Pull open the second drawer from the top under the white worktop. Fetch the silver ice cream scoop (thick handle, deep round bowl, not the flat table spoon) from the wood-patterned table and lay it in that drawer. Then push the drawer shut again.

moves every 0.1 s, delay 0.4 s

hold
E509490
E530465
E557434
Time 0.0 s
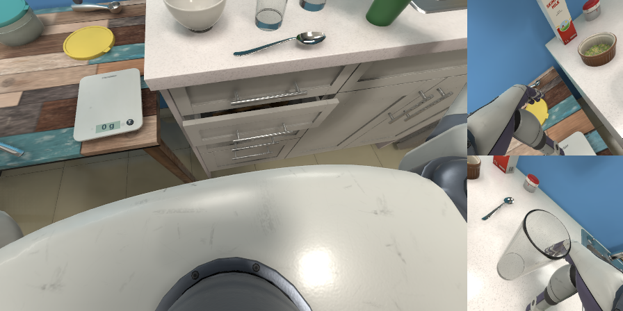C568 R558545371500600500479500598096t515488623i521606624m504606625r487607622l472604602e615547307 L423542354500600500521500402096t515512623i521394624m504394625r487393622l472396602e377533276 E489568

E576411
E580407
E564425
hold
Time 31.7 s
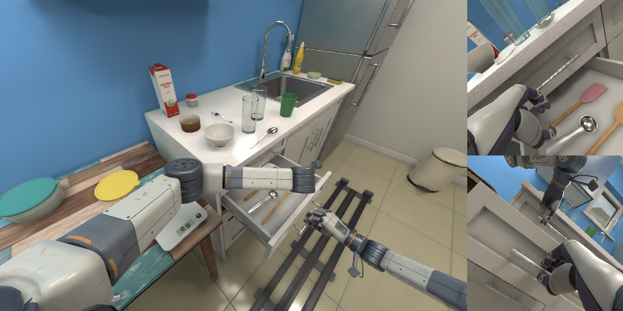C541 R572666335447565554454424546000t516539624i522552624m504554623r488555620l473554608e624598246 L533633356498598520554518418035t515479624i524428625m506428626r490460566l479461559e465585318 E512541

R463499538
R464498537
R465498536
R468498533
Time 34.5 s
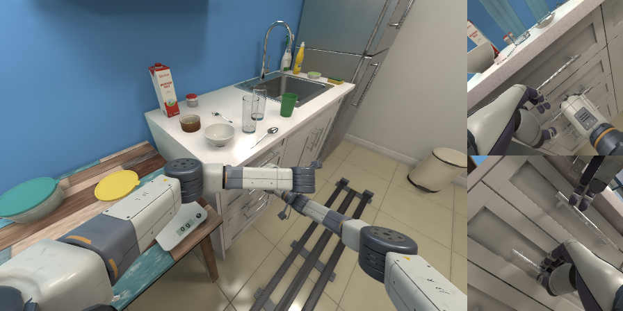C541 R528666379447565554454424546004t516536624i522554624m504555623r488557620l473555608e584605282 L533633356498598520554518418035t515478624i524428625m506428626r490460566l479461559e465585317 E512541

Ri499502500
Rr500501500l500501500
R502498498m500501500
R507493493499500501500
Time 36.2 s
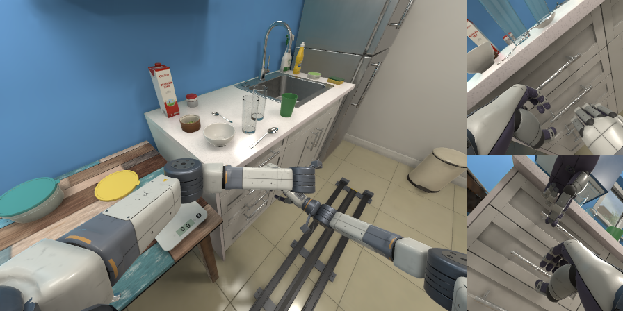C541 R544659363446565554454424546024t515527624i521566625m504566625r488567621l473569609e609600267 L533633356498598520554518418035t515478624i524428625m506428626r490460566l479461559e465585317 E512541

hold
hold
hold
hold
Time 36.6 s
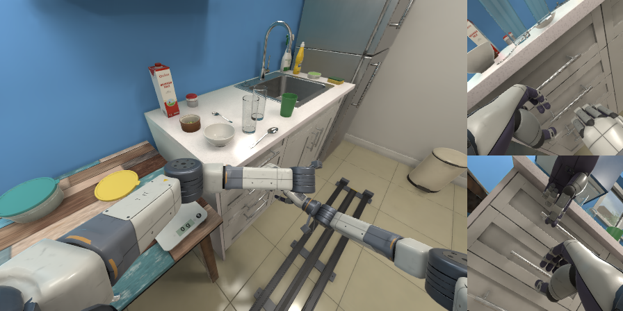C541 R544659363446565554454424546024t515527624i521566625m504566625r488567621l473569609e609600267 L533633356498598520554518418035t515479624i524428625m506428626r490460566l479461559e465585317 E512541

hold
hold
hold
hold
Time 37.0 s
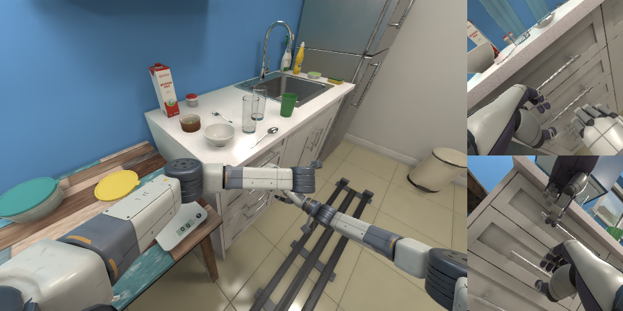C541 R544659363446565554454424546024t515527624i521566625m504566625r488567621l473569609e609600267 L533633356498598520554518418035t515478624i524428625m506428626r490460566l479461559e465585317 E512541

done
